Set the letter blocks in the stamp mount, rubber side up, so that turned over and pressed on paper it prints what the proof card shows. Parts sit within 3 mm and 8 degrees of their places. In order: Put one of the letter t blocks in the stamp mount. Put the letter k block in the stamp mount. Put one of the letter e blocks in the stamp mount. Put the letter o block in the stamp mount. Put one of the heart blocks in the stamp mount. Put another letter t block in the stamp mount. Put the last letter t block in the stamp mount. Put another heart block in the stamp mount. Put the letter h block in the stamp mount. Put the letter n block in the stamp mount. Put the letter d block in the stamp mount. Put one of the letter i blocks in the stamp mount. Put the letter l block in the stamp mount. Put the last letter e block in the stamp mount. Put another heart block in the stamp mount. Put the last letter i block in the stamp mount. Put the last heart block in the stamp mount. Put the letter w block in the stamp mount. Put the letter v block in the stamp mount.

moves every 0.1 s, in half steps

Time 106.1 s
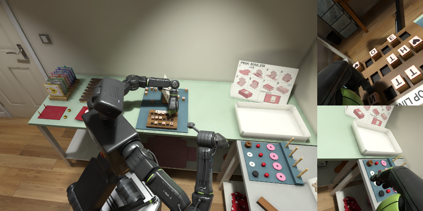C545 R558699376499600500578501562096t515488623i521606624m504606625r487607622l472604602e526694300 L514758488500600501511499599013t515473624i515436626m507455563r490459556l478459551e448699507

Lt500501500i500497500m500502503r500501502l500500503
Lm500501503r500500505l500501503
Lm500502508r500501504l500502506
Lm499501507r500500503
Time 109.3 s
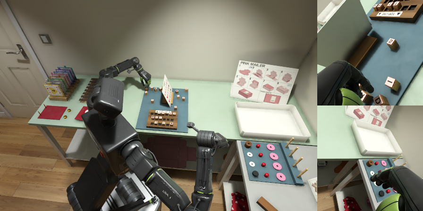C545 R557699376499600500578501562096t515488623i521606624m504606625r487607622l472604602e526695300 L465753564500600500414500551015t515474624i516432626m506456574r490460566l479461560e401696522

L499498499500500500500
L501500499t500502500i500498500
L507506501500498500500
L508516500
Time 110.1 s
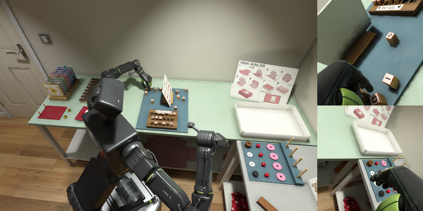C545 R558699376499600500578501562096t515488623i521606624m504606625r487607622l472604602e526695300 L466760564500600500413500550018t515476624i515430626m506456575r490460566l479461560e404699521

hold
hold
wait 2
Lt500495500i500506500
hold
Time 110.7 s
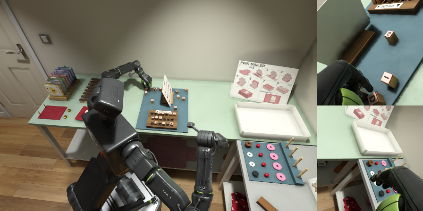C545 R558699376499600500578501562096t515488623i521606624m504606625r487607622l472604602e526695300 L466761564500600500413500550018t515476624i515431626m506456575r490460566l479461560e404699521

Li500507500
Lt500496500i501507500
Lt500496500i501507500
Lt500499500i500503499
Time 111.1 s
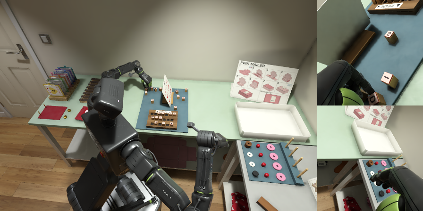C545 R558699376499600500578501562096t515488623i521606624m504606625r487607622l472604602e526695300 L466761564500600500413500550009t515471624i515438626m506456575r490460566l479461560e404699521

Lt500496499i501507498m500500499l500500499
Lt501490497i502511496m500500497r500500497l500500498
Lt501485495i502514495l501500497
Lm500500497r500500497
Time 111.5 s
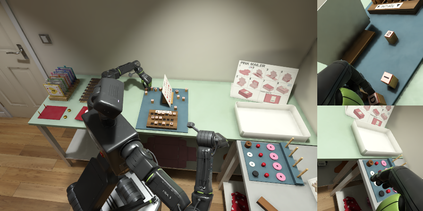C545 R558699376499600500578501562096t515488623i521606624m504606625r487607622l472604602e526695300 L466761564500600500413500550008t515471624i516440626m506456573r490460564l479461558e404699521

L499494499t501485496i502515495m500500497r500500497l501499497
L499472499m500500497r500500497
L500446494501498501500t502485496m500500497l500500498
L505436466500494503500m500500497r500500497l500500498
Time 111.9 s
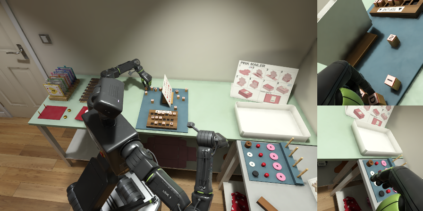C545 R558699376499600500578501562096t515488623i521606624m504606625r487607622l472604602e526695300 L467755564500600500413500550007t515470624i516441626m506456569r490460561l479460555e402697522

L512442431499490504500e436466499
L516460401497484506500m500500497r500499497l500499498e428470494
L520480385496480504500e433478491
L522490374496480504500e448488491
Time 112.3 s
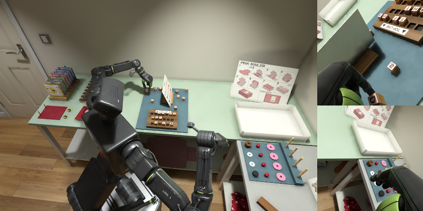C545 R557699376499600500578501562096t515488623i521606624m504606625r487607622l472604602e526695300 L470747545496600499408497540007t515470624i516441626m506455566r490459558l479460553e387691520

L525492371496480504500m500500497r499499499l500499499e463492492
L524492370496480504500
L524494370496478504500
L522494374496480504500r500499499l500499499
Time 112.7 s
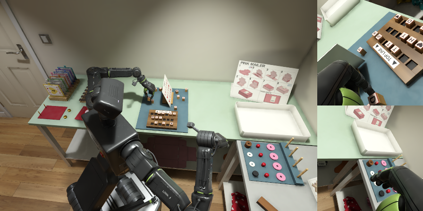C545 R557699376499600500578501562096t515488623i521606624m504606625r487607622l472604602e526694300 L475746516493600496403494525007t515470624i516441626m507455563r490458557l478459552e382689519

L522498379496480504500
L518510398496482504500
L513522423497486503500e530498507
L506534456e523502505
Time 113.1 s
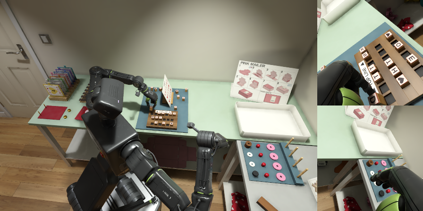C545 R558699376499600500578501562096t515488623i521606624m504606625r487607622l472604602e526694300 L479748494491599493401491513007t515470624i516441626m507455563r490458556l478458551e387689520

L503538486
L497526500
hold
hold
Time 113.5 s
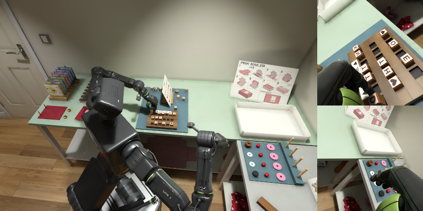C545 R558699376499600500578501562096t515488623i521606624m504606625r487607622l472604602e527695300 L479754492491599493401491512007t515470624i516441626m507455563r490458556l478458551e389690521

L500498500
hold
L501502501500496500500
L501508501499494501500
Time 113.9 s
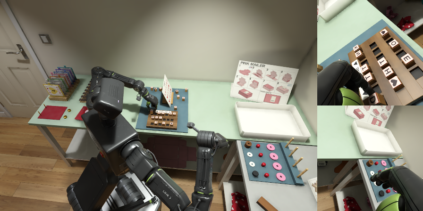C545 R558699376499600500578501562096t515488623i521606624m504606625r487607622l472604602e527695300 L480754492491599492401491512007t515470624i516441626m507455563r490458556l478458551e389690521

L500508500
L499506501
L501504501
L503504503
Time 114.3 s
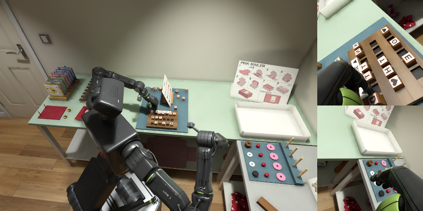C545 R557699376499600500578501562096t515488623i521606624m504606625r487607622l472604602e527695300 L480756493490599492401491510007t515470624i516441626m507455563r490458556l478458551e390691521

L501504501506500494500
L494504497511500486500
L491506494511500483500
L493508496507500490500
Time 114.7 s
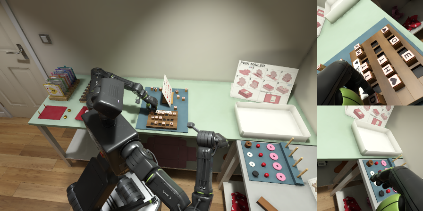C545 R557699376499600500578501562096t515488623i521606624m504606625r487607622l472604602e527695300 L480757493498600498400498509007t515470624i516441626m507455563r490458556l478458551e387692520

L497508497504500496500
hold
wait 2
Lt501492498i501508498
Lt500499500i500501500
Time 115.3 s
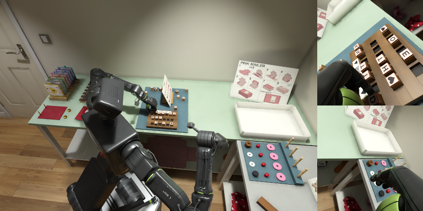C545 R557699376499600500578501562096t515488623i521606624m504606625r487607622l472604602e527695300 L480758492500600500400500509007t515470624i516441626m507455563r490458556l478458551e386693520

Lt500502500i500498500
Lt500504500i500496500
Lt500506499i499492499m500500502r500501502l500501501
Lt500505500m500500504r500501504l500502503
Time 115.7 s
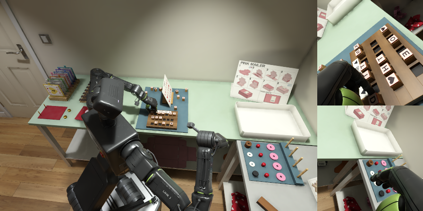C545 R557699376499600500578501562096t515488623i521606624m504606625r487607622l472604602e527695300 L480758492500600500400500509014t515474624i515436626m507455563r490458556l478458551e386693520

Lt500500501m500501504l501502506
Lt500498500i500499500m500501507r500501507l501501503
L497486500t500497500m500500504r500501505l501502503
L497464500m500499504r500501505l501501503
